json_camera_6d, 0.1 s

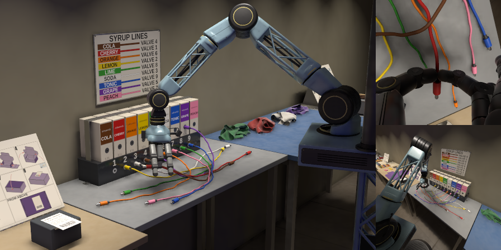R -125 171 2136, -2 99 13, 27 13 -95, 0, tips 0 -14 158, 30 109 169, 0 8 160, -30 109 169. Base. Camera 781, 0 -97 -24
{"arm": {"position": [-0.125, 0.171, 2.136], "rotation": [0.962, -0.018, 0.271, 0.271, 0.134, -0.953], "gripper": 0.000, "thumb": [0.000, -0.014, 0.158], "index": [0.030, 0.109, 0.169], "middle": [0.000, 0.008, 0.160], "ring": [-0.030, 0.109, 0.169]}, "base": [0.000, 0.000, 0.000]}

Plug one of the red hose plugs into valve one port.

{"arm": {"position": [-0.143, 0.166, 2.143], "rotation": [0.995, 0.051, 0.084, 0.077, 0.120, -0.990], "gripper": 0.000, "thumb": [0.000, -0.007, 0.154], "index": [0.030, 0.107, 0.170], "middle": [0.000, -0.002, 0.154], "ring": [-0.030, 0.108, 0.169]}, "base": [0.000, 0.000, 0.000]}
